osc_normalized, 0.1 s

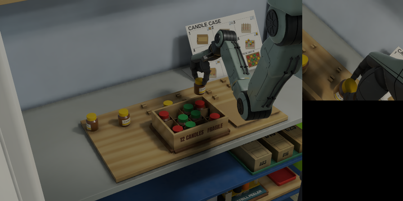R 634 -284 972, 1 -1 -100, 99 -15 1, 19, tips 20 29 148, 20 83 150, 8 52 80, -13 49 71. Base. Camera -394 895 1860, 64 -55 -54, -68 -74 -5

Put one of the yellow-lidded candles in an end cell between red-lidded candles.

[-0.089, 0.066, 0.070, -0.002, 0.003, -0.112, 0.92, 0.000, 0.000, 0.000, 0.000, 0.000, 0.000, 0.000, 0.000, 0.000, 0.000, 0.003, -0.010, 0.000, 0.000, 0.000]
